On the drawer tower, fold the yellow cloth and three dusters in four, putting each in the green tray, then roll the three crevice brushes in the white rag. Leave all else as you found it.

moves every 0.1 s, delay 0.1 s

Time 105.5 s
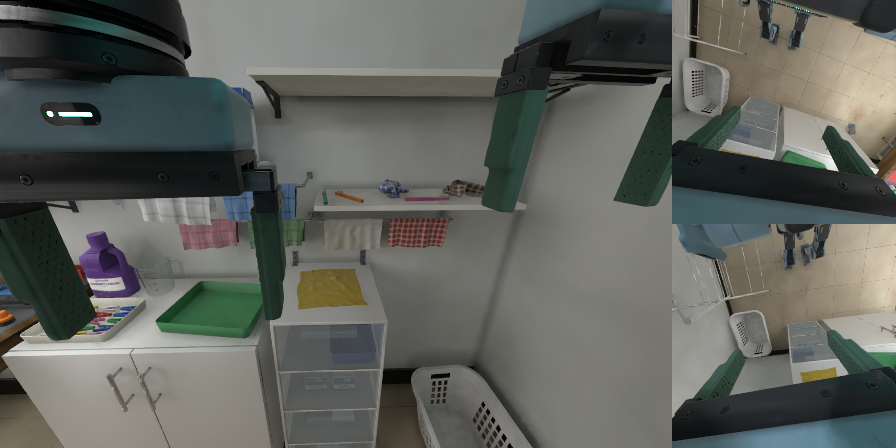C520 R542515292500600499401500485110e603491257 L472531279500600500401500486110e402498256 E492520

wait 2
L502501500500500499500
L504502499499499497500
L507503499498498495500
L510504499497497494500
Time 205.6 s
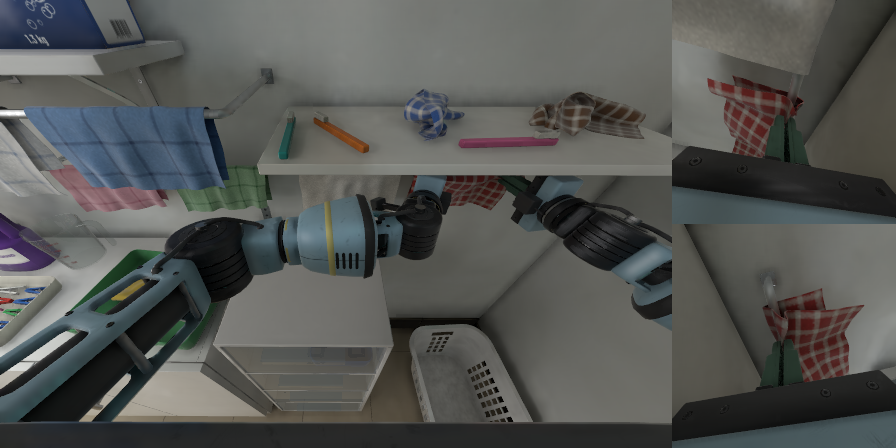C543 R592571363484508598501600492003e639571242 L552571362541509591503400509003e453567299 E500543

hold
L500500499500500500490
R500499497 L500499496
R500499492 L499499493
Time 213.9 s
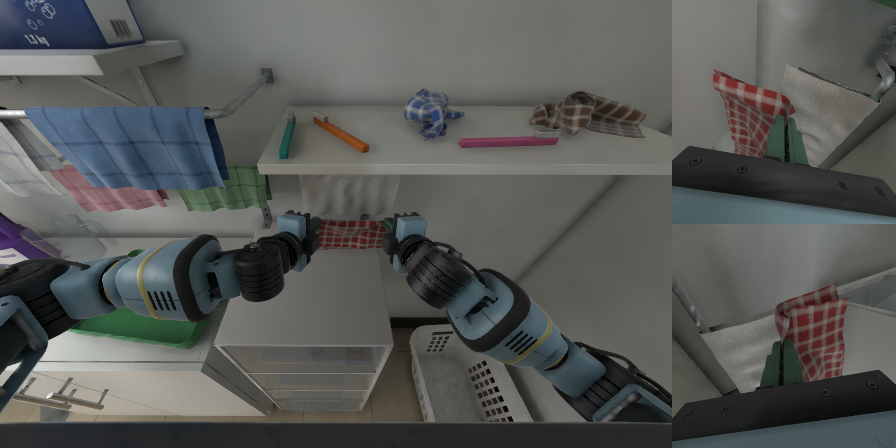C544 R527595348485534593502594466003e600607267 L486595348533533588503406534002e391575286 E500543

B481525500
B477530500
R499499499 B476532501
B477532501
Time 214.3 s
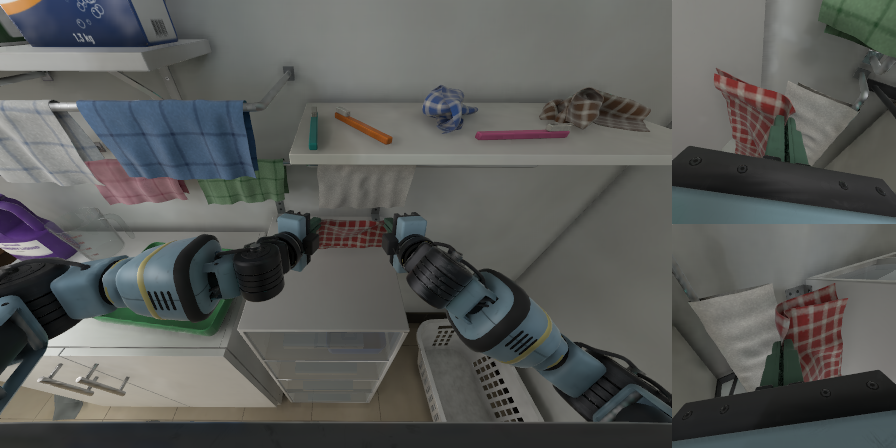C543 R528595349485534593502594466003e602607269 L486595348533533589502406534002e393575287 E500543

B478530500
B481525500
B486519500
B491512500
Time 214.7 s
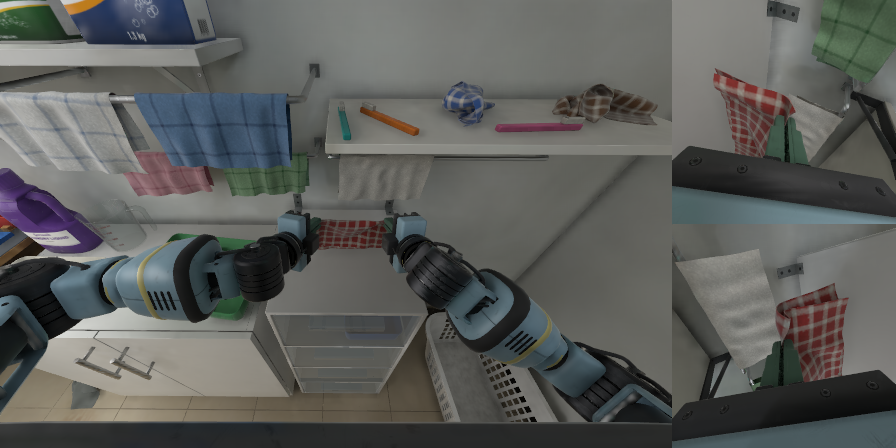C543 R528594349485534593502594466003e602607269 L486595348533532589502406534002e393575287 E500543

hold
hold
hold
hold
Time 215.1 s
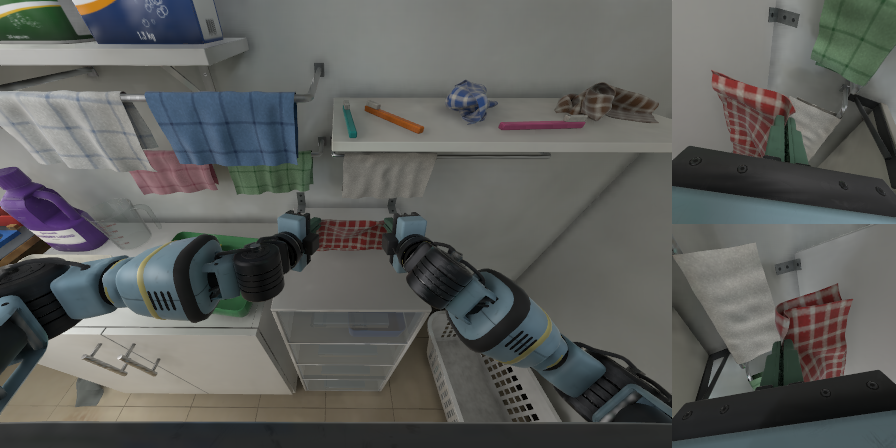C543 R528595349485534593502594466003e600607267 L486595348533533589502406534002e391575286 E500543

hold
hold
hold
hold
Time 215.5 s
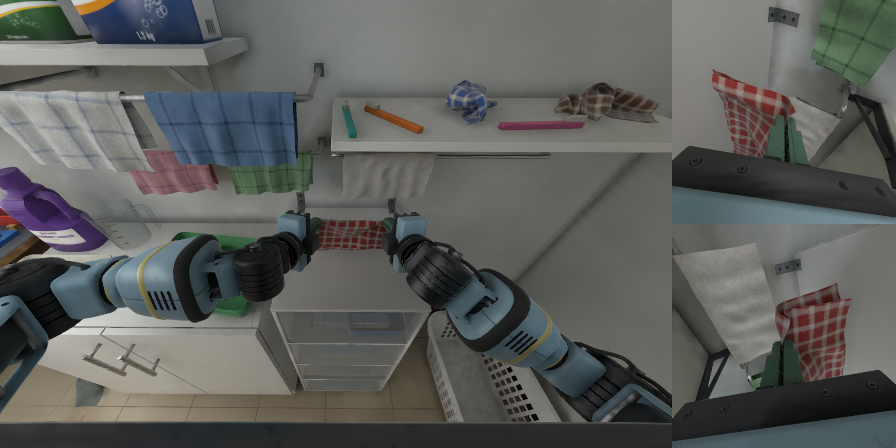C543 R528594349485534593502594466003e600607268 L486595348533533589502406534002e392575286 E500543

hold
hold
hold
hold
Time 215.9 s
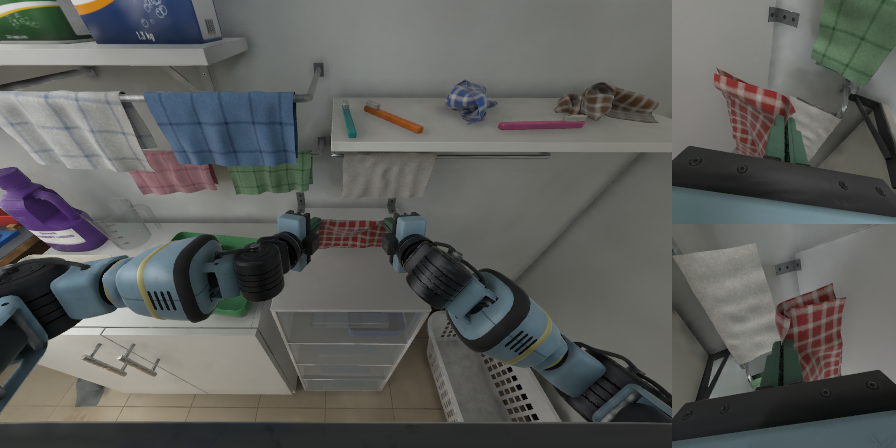C543 R528594349485534593502594466003e600607268 L486595348533533589502406534002e392575286 E500543

hold
hold
hold
hold
